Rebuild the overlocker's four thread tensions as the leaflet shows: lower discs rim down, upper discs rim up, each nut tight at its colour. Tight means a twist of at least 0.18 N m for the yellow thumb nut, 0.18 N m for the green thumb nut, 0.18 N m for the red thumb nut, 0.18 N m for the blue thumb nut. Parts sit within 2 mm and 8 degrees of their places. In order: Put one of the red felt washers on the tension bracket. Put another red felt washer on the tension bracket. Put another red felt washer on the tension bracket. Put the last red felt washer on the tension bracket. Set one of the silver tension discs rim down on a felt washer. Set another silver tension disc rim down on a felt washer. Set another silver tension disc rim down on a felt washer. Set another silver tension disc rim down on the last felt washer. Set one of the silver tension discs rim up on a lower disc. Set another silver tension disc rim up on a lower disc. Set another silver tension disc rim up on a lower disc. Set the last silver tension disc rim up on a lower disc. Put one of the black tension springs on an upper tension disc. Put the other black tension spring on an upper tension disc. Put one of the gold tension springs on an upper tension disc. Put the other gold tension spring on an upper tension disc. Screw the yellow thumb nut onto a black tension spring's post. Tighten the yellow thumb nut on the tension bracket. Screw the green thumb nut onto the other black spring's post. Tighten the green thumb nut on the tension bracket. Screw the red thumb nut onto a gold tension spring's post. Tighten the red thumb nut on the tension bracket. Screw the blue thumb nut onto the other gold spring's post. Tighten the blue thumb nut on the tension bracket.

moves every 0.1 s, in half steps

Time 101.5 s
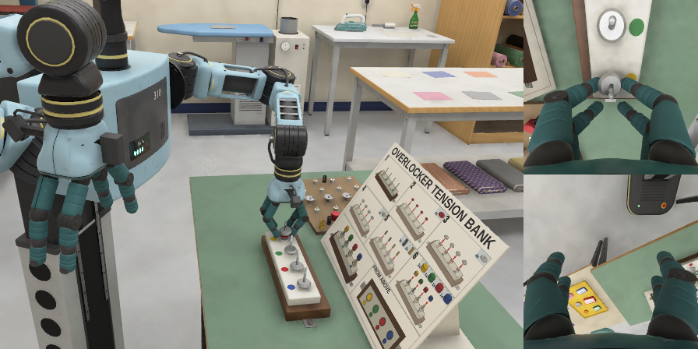C526 R450579371500600500528500596112t519434631i519566631m481566631r481434631e377544377 L518651489500600500402500482021t518520631i519483630m481482630r481517630e511587565

Lm500492501r500509501
hold
hold
hold
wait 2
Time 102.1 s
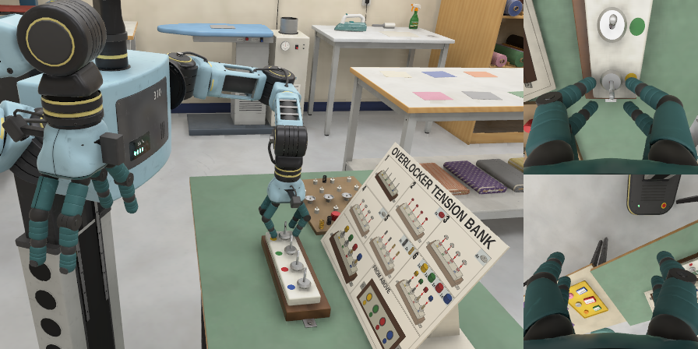C526 R450579371500600500528500596112t519434631i519566631m481566631r481434631e377544377 L518651489500600500402500482036t518526631i519474631m481474631r481526631e511587565

L499490503
L500482509
L508480527
L518486551
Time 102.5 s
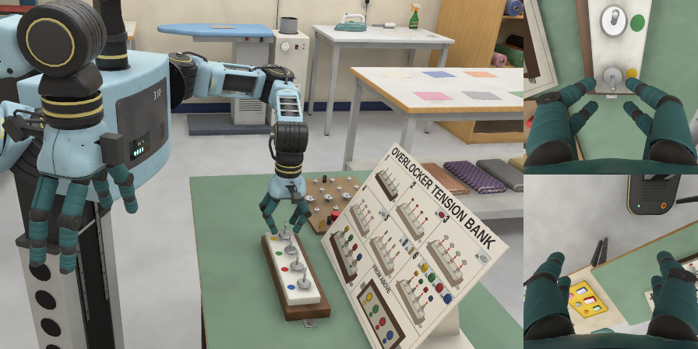C526 R450579371500600500528500596112t519434631i519566631m481566631r481434631e377544377 L519649491500600500402500482036t518526631i519474631m481474631r481526631e511586566

L530494583
L540502612
L548510634
L553512650
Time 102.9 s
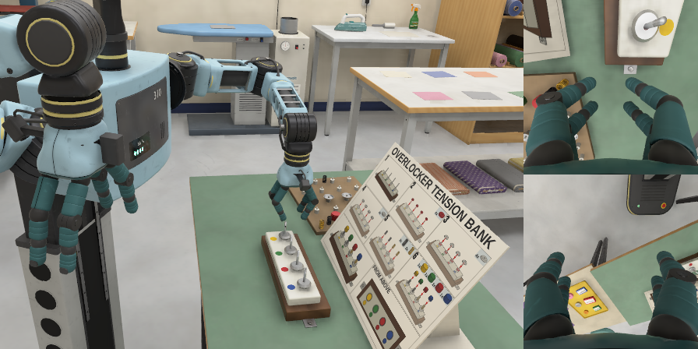C526 R450579371500600501528500596112t519434631i519566631m481566631r481434631e377544377 L525649508500600499402500482036t518526631i519474631m481474631r481526631e503584579

L556514655
L556514655
L551514646
L547512633
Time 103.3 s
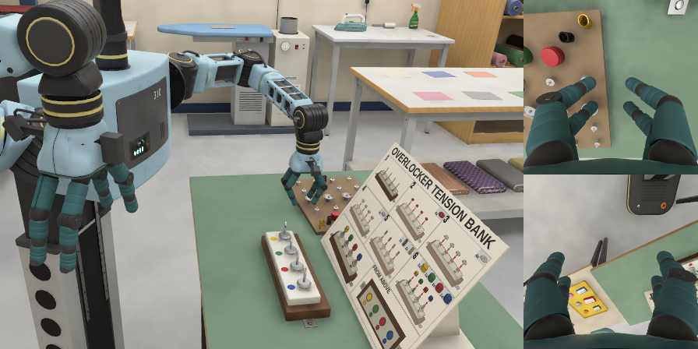C526 R450579371500600500528500596112t519434631i519566631m481566631r481434631e377544377 L534652532500600499402499482036t518526631i519474631m481474631r481526631e490582591

L539510610
L530508587
L520508561
L513508541
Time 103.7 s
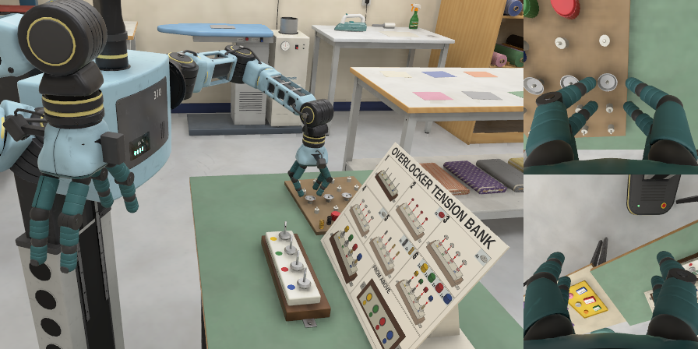C526 R451579371500600500528500596112t519434631i519566631m481566631r481434631e377544377 L538653545500600499402499482036t518526631i519474631m481474631r481526631e484581596

hold
hold
L499500503
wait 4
L497498499
hold
hold
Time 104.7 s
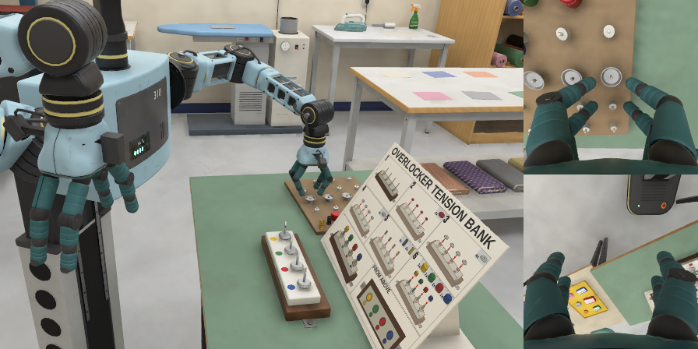C526 R451579371500600500528500596112t519434631i519566631m481566631r481434631e377544377 L539654547500600500402500482036t518526631i519474631m481474631r481526631e483581596

L497506499
L497514499
L497520499
L497522499t500494500i500505500m500506500r500495500
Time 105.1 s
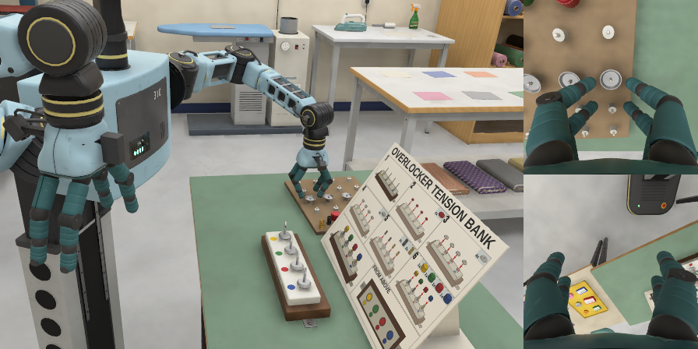C526 R451579371500600500528500596112t519434631i519566631m481566631r481434631e377544377 L539656547500600500402500482036t518526631i519474631m481474631r481526631e484581596

L498518501
L498514501t500494500i500505500r500495500
Lt500496500i500505500m500504500r500495500
Lt500497499i500503499m500504499r500496499
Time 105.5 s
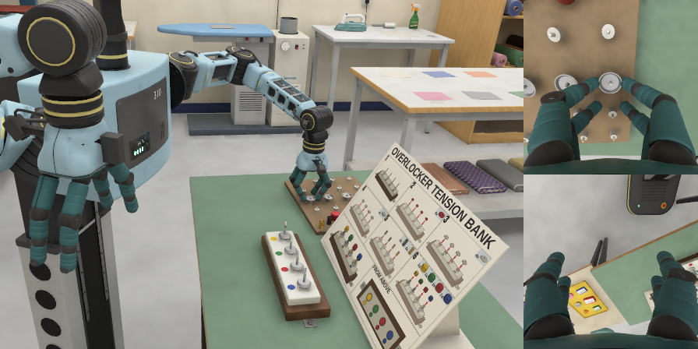C526 R450579371500600500528500596112t519434631i519566631m481566631r481434631e377544377 L539658547500600500402500482025t518520632i519479631m481481631r481520631e484581595

Li500503499
Lr500499499
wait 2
L498492501
L498484501
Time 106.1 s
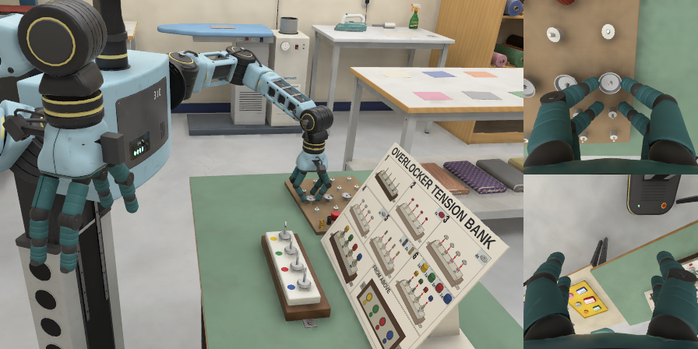C526 R451579371500600500528500596112t519434631i519566631m481566631r481434631e377544377 L539658547500600500402500482025t518519631i519479631m481483630r481518630e484582595

L498474501
L498466496
L495464480
L492466460
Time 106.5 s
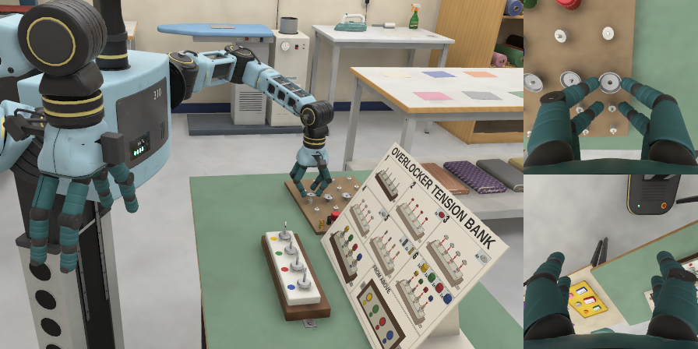C526 R451579371500600500528500596112t519434631i519566631m481566631r481434631e377544377 L539654546500600500402500482025t518519631i519479631m481483630r481518630e484581596

L488470433
L485474408e547502469
L482474378e567500450
L477474354
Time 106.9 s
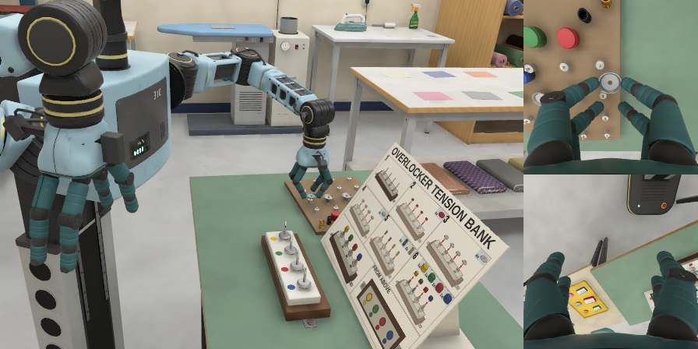C526 R451579371500600500528500596112t519434631i519566631m481566631r481434631e377544377 L537650533500600500402500482025t518519631i519479631m481483630r481518630e490581592

L474472338
L471472330
L471472328
L471472328
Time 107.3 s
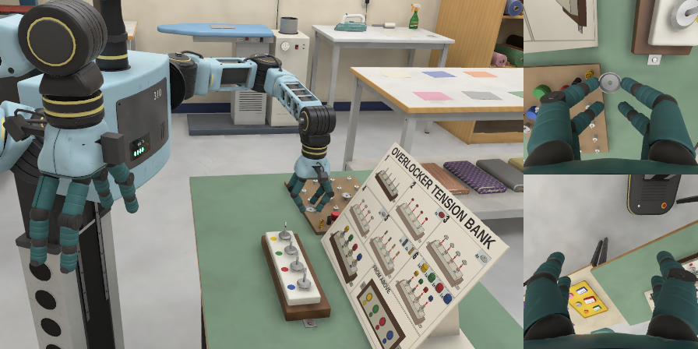C526 R451579371500600500528500596112t519434631i519566631m481566631r481434631e377544377 L534645507500600501402500482025t518519631i519479631m481483630r481518630e505582577

L471470328
L471470328
L471472328
L472474329
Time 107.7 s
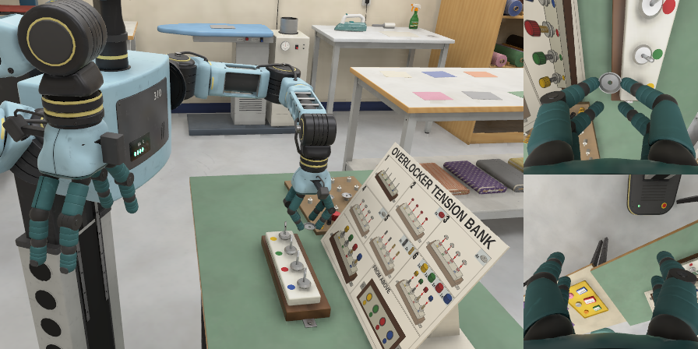C526 R451579371500600500528500596112t519434631i519566631m481566631r481434631e377544377 L530641480499600501402500482025t518519631i519479631m481483630r481518630e515583554

L472480338
L475486353
L479492377
L483498404
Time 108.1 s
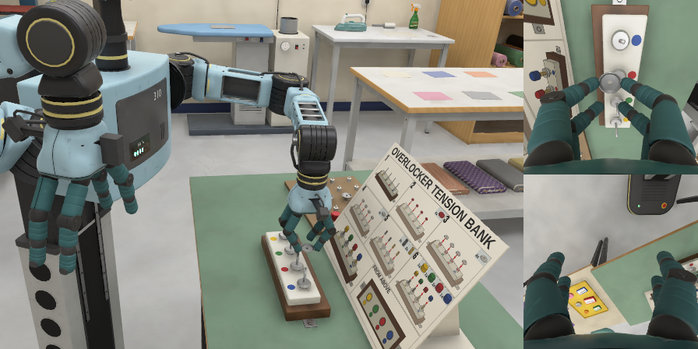C526 R450579371500600500528500596112t519434631i519566631m481566631r481434631e377544377 L527639455499600501402499482025t518519631i519479631m481483630r481518630e518583531

L489502434
L494506459
hold
hold
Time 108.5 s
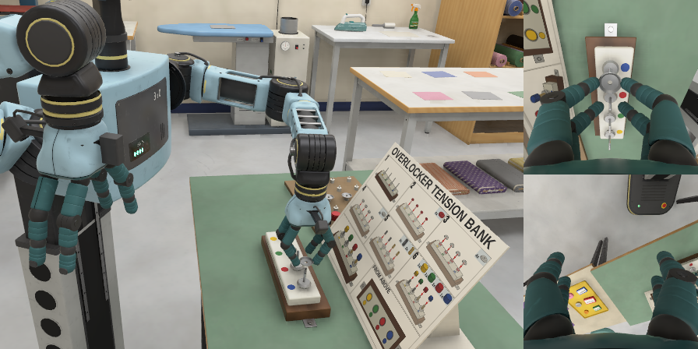C526 R450579371500600500528500596112t519434631i519566631m481566631r481434631e377544377 L526639447500600501402500482025t518519631i519479631m481483630r481518630e516583522

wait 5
L500498504
hold
hold
hold
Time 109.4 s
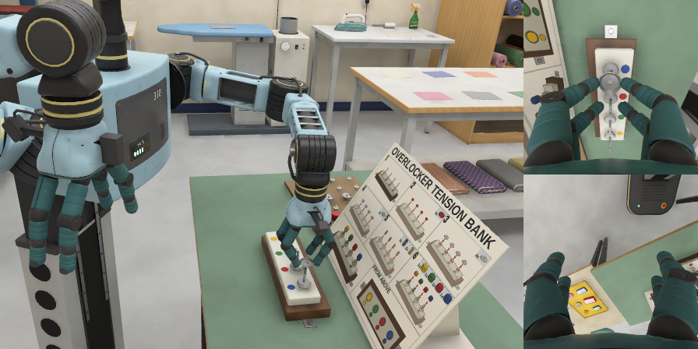C526 R450579371500600500528500596112t519434631i519566631m481566631r481434631e377544377 L526639446500600500402500482025t518519631i519479631m481483630r481518630e516583522

L499502503
L496506502
L496510502
L496512502
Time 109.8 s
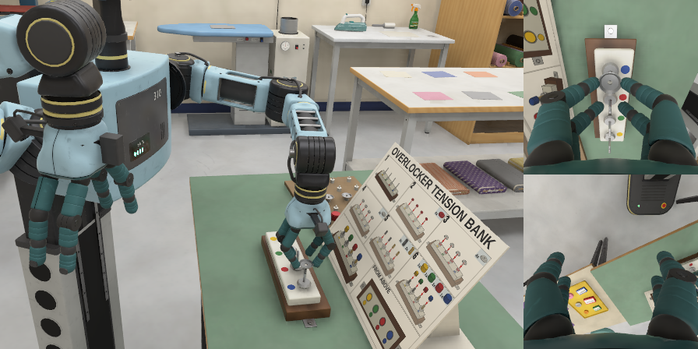C526 R450579371500600500528500596112t519434631i519566631m481566631r481434631e377544377 L526640446500600500402500482025t518519631i519479631m481483630r481518630e516583522

L499512503
L499512503
L499512503
L499516503
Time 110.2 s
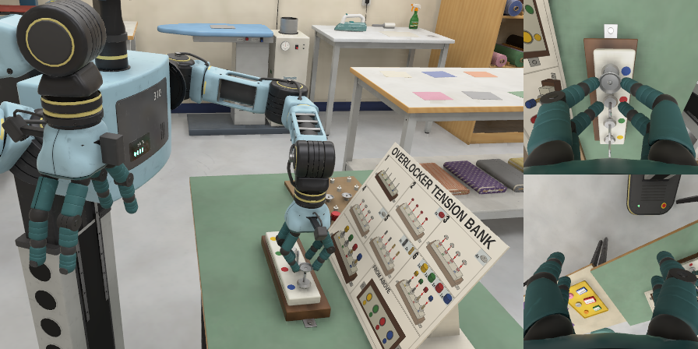C526 R450579371500600500528500596112t519434631i519566631m481566631r481434631e377544377 L526642446500600500402500482025t518519631i519479631m481483630r481518630e516584522

L499522503
L497526504
L497528504
L499528503
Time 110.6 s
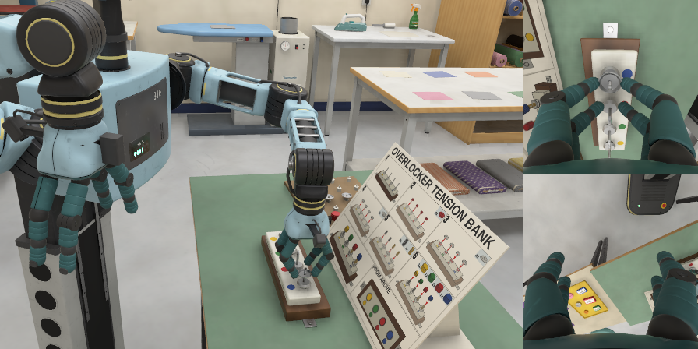C526 R450579371500600500528500596112t519434631i519566631m481566631r481434631e377544377 L525647446500600500402500482025t518519631i519478631m481483630r481518630e516586522

L499524503
L499518503t500499500
L499510503i500501500
Lt500501500i500499500m500499500r500501500
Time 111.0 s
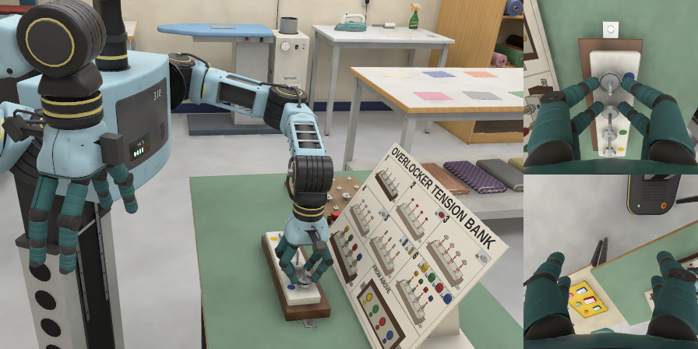C526 R450579371500600500528500596112t519434631i519566631m481566631r481434631e377544377 L526650446500600500402500482026t518520631i519478631m481483630r481518630e516588522

Lt500503500i500496500m500496500r500504500
Lt500505500i500494500m500494500r500506500
Lt500506500m500493501r500506501
Lt500504500i500498500m500494501r500505501
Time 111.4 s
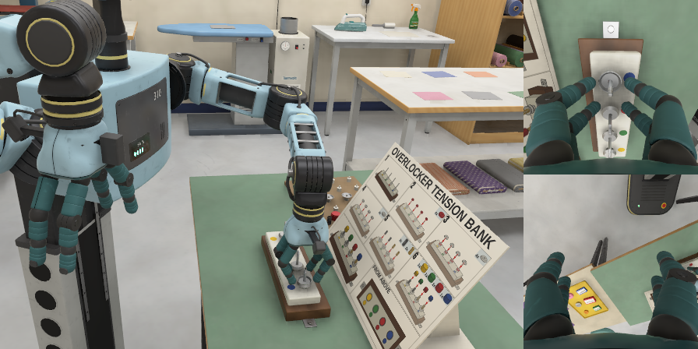C526 R450579371500600500528500596112t519434631i519566631m481566631r481434631e377544377 L526650446500600500402500482036t518525631i519473631m481477631r481524631e516588522

hold
hold
hold
L497492508
L497482517
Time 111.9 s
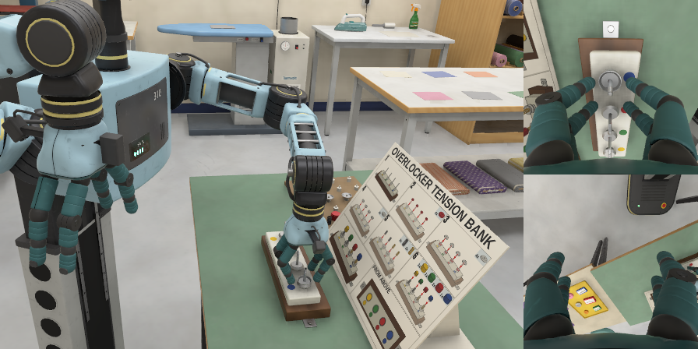C526 R450579371500600500528500596112t519434631i519566631m481566631r481434631e377544377 L525649446500600500402500482037t518526631i519473631m481474631r481526631e516588522

L498470543
L500462571
L504452607
L508446633
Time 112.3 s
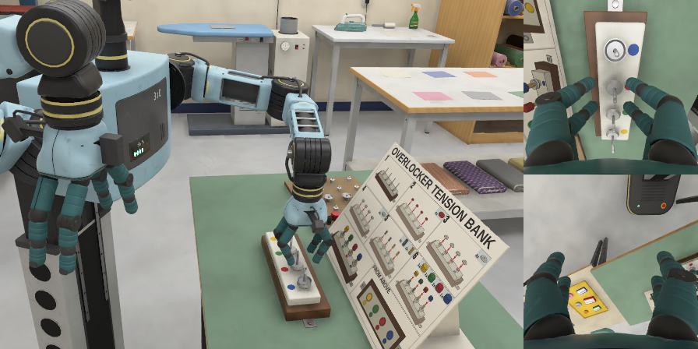C526 R450579371500600501528499596112t519434631i519566631m481566631r481434631e377544377 L526643457500600499402500482037t518526631i519473631m481474631r481526631e518585532

L512452656
L515468668
L522492673e464482658
L528512675
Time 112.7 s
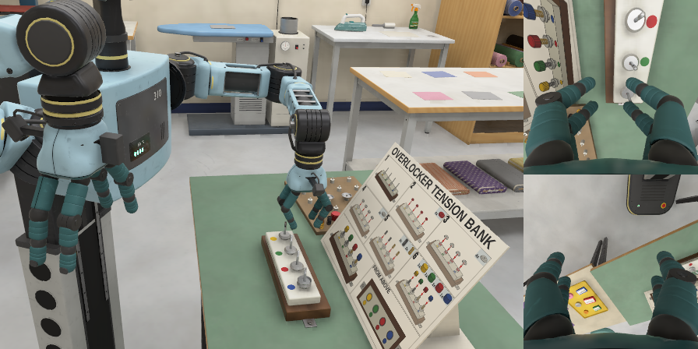C526 R450579371500600501528499596112t519434631i519566631m481566631r481434631e377544377 L528638479501600499402500482037t518526631i519473631m481474631r481526631e515582556

L534526674
L540532674
L546536673
L552536670
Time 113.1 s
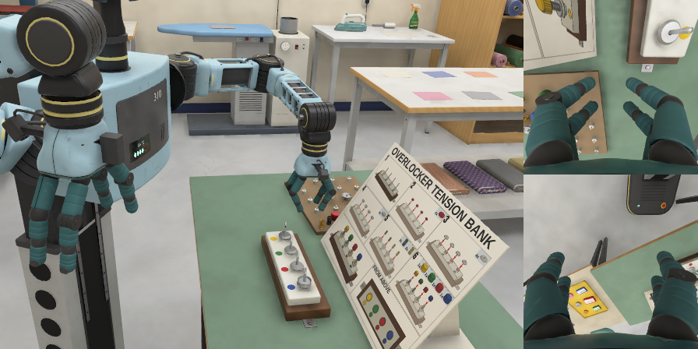C526 R450579371500600501528499596112t519434631i519566631m481566631r481434631e377544377 L535644510500600499402500482037t518526631i519473631m481474631r481526631e505582577

L557536668
L562536663
L563534652
L561532637
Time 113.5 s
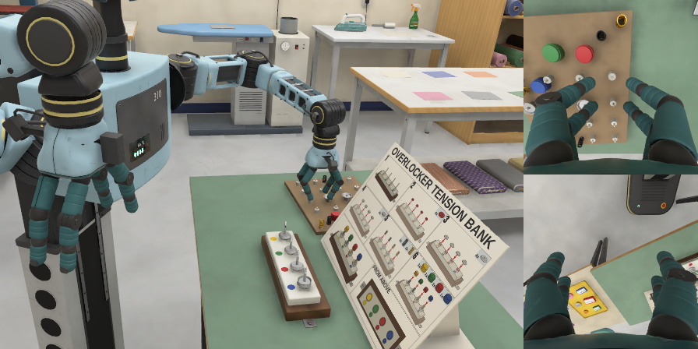C526 R450579371500600500528500596112t519434631i519566631m481566631r481434631e377544377 L543649532499600499402499482037t518526631i519473631m481474631r481526631e493582589

L554526614
L544522592e487494510
L533516564
L522514543
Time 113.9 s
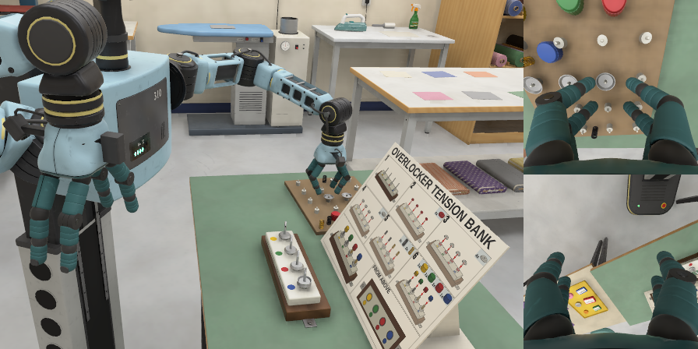C526 R451579371500600500528500596112t519434631i519566631m481566631r481434631e377544377 L551653548499600499402499482037t518526631i519473631m481474631r481526631e490581591

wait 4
L498498501
hold
hold
L497498499
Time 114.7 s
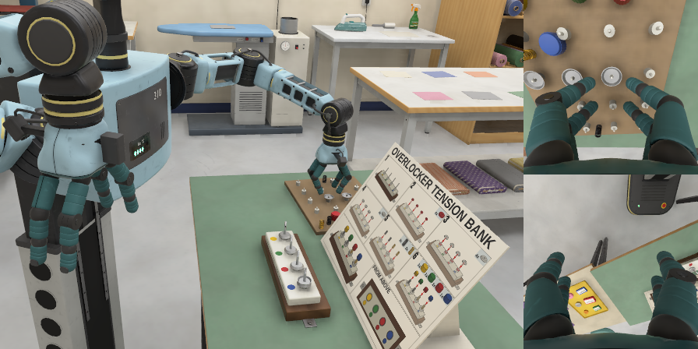C526 R451579371500600500528500596112t519434631i519566631m481566631r481434631e377544377 L552654550500600500402500482037t518526631i519473631m481474631r481526631e490581591

hold
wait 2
L497506499
L497514499
L497520499
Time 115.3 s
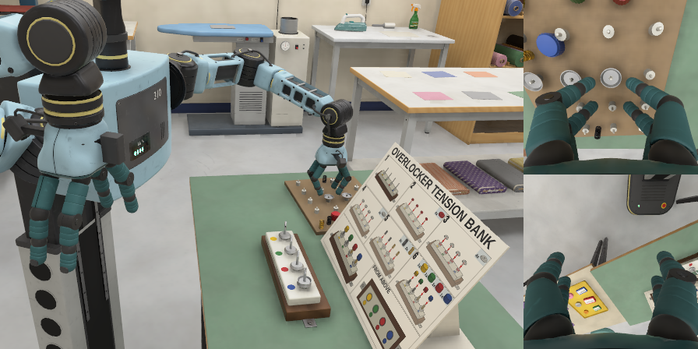C526 R450579371500600500528500596112t519434631i519566631m481566631r481434631e377544377 L552655550500600500402500482037t518526631i519473631m481474631r481526631e490581591

L498522501t500495500i500505500m500506500r500495500
L498518501
L498514501t500495500i500505500m500506500r500495500
Lt500495500i500505500m500504500r500495500
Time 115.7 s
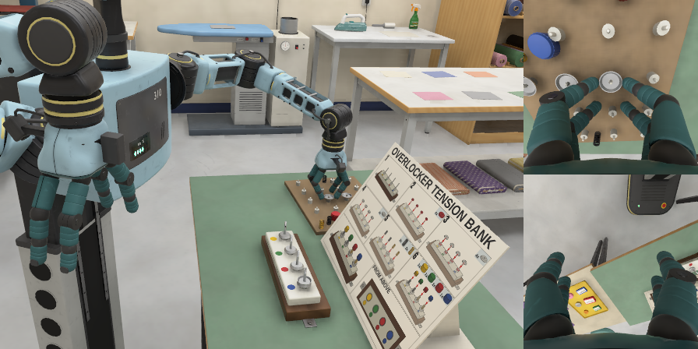C526 R451579371500600500528500596112t519434631i519566631m481566631r481434631e377544377 L552658550500600500402500482027t518521631i519478631m481480631r481521631e491582591

Lt500498499i500503499m500503499r500497499
Lt500498499i500504499m500504499r500497499
Lt500497499i500504499m500504499r500497499
hold
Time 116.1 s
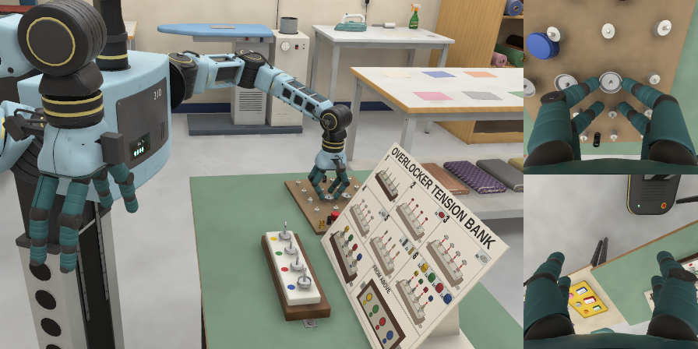C526 R451579371500600500528500596112t519434631i519566631m481566631r481434631e377544377 L552658550500600500402500482025t518520631i519479631m481484631r481517630e491582591

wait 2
L498492501
L498484501
L497474499
L496466495
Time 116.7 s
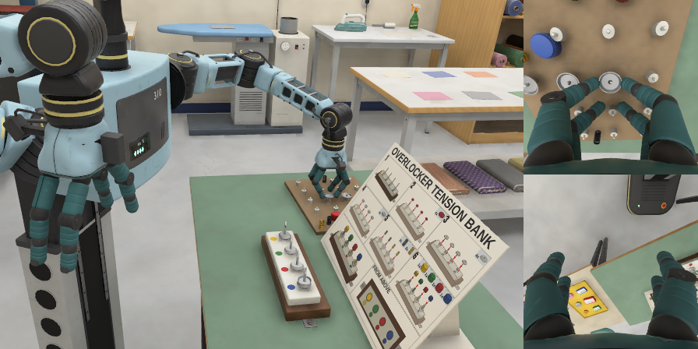C526 R451579371500600500528500596112t519434631i519566631m481566631r481434631e377544377 L552656550500600500402500482025t518520631i519479631m481485630r481517630e490582591

L488464479
L480464458
L467468430
L456470403
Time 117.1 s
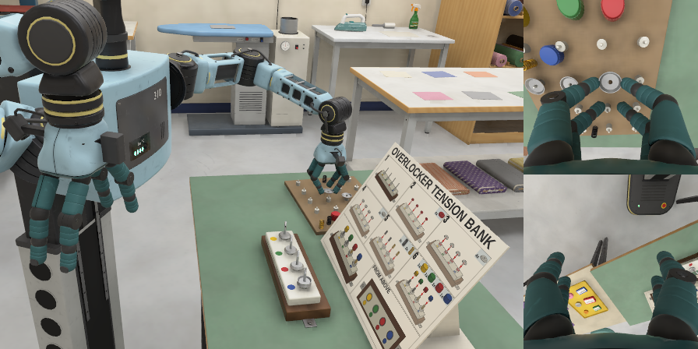C526 R450579371500600500528500596112t519434631i519566631m481566631r481434631e377544377 L550651545500600500402500482025t518520631i519479631m481485630r481517630e491581591

L445470374
L439470352
L435468338e562500440
L433468330
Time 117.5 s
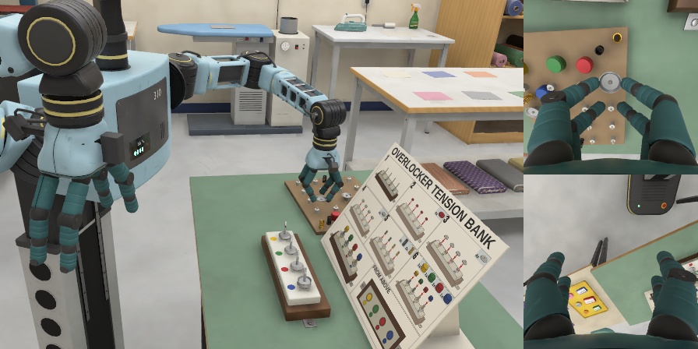C526 R450579371500600500528500596112t519434631i519566631m481566631r481434631e377544377 L542647523500600500402500482025t518520631i519479631m481485630r481516630e498582585

L434466328
L436466327
L442466326
L445468327
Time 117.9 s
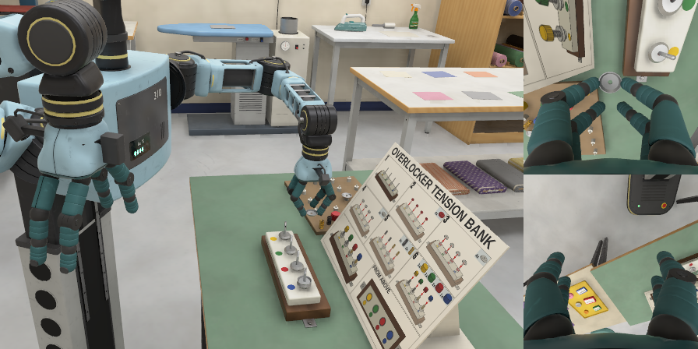C526 R451579371500600500528500596112t519434631i519566631m481566631r481434631e377544377 L533642499500600501402500482025t518520631i519479631m481485630r481516630e510582569

L448476334
L453484345e537498359
L460492369e523496376
L470498395
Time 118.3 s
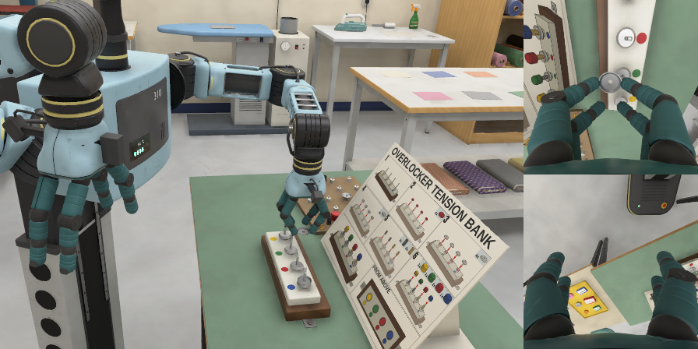C526 R450579371500600500528500596112t519434631i519566631m481566631r481434631e377544377 L526638471500600501402500482025t518520631i519479631m481485630r481516630e517582546

L479502428
L488506455
L493506477
hold
